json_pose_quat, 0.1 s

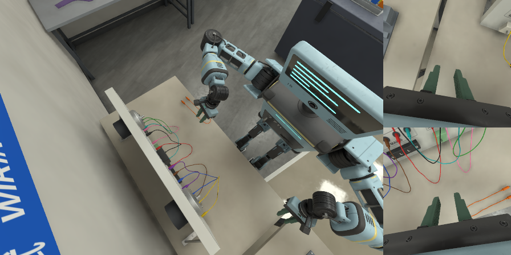R 413 -312 254, 43 -7 -90, -15 -99 1, 30. L 407 300 255, 42 4 -91, 8 -100 0, 30. Base. Camera 685 -2 1133, -21 -31 -93, -81 59 -1
{"right": {"position": [0.413, -0.312, 0.254], "rotation": [0.021, 0.972, -0.071, 0.221], "gripper": 0.030}, "left": {"position": [0.407, 0.300, 0.255], "rotation": [0.010, -0.975, -0.040, -0.217], "gripper": 0.030}, "base": [0.000, 0.000, 0.000]}

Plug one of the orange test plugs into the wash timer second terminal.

{"right": {"position": [0.423, -0.333, 0.248], "rotation": [0.036, 0.962, -0.139, 0.233]}}
